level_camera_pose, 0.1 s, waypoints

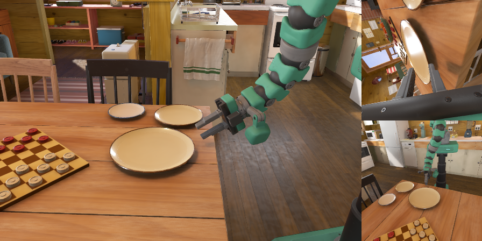R 68 408 756, -87 44 -24, 43 90 9, 29. Camera 459, 0 45 90, 100 -1 0
R517602439413544476543590509029

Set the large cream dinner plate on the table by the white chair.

R517604439413541472539591511030
